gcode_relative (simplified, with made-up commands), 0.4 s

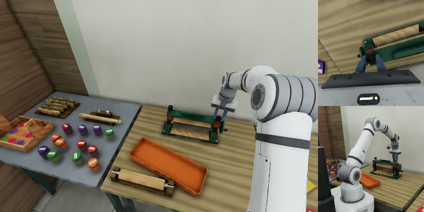R 656 150 182, 0 0 -100, -1 100 0, 28. Camera 0 188 728, 69 34 -63, 44 -90 0

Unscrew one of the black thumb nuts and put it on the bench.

G91 G1 X-0.4 Y0.3 Z0.1 A0.1 B0.2 C51.5 S17.5
